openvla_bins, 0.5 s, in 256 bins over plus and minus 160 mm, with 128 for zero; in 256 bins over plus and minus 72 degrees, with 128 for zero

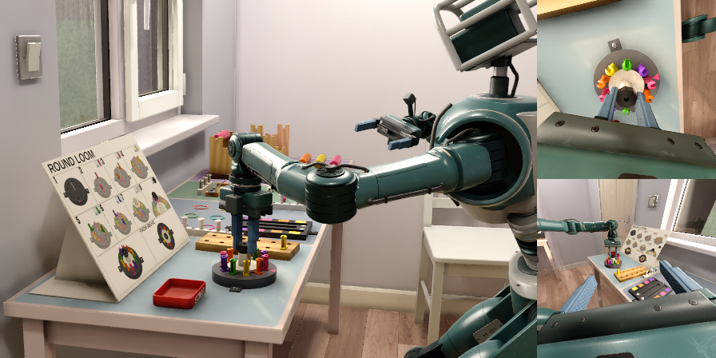R 280 -112 1850, -76 19 -63, -64 -43 64, 110. L -50 140 1490, -2 98 21, 76 15 -64, 31. Base. Camera 1259, 2 -98 -21

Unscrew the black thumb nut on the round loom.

128 128 128 128 128 128 255 128 128 128 130 25 106 53 128 128 128
